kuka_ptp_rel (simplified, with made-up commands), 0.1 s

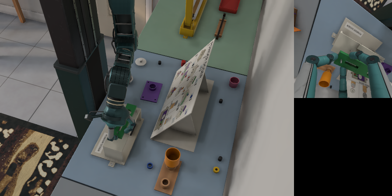R joints 72 -19 131 -11 -74 -162, 139 -235 163, 2 1 -100, -1 100 1, 38, tips 0 -24 150, 24 14 151, -26 15 151. Torso joints 786. Base. Camera 452 -787 1159, -21 58 -78, 94 34 0

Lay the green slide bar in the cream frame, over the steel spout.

PTP_REL {A1 0.24, A2 -0.35, A3 -1.67, A4 -0.44, A5 1.79, A6 0.17}
GRIP(23.1)
